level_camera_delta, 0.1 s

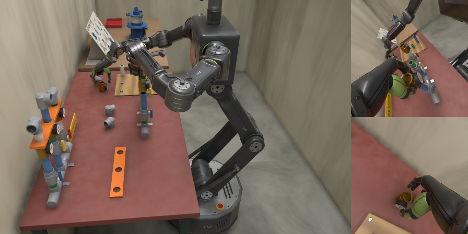R -415 854 1592, 0 100 0, -99 0 -12, 67, tips 15 6 124, 24 88 125, 6 88 125, -10 40 66, -21 39 60. L -132 646 1204, 4 100 2, 17 2 -98, 33, tips 15 -23 124, 24 -71 125, 6 -72 125, -11 -43 56, -22 -42 51. Base. Camera 1702, 1 57 82, 100 -2 0

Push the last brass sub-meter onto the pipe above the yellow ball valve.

R500505501500500500499t500500500i500500500m500500500r500500500l500500500 L501505499500498498485t501481495i498510498m500509497r500500500l501501501 B500500500
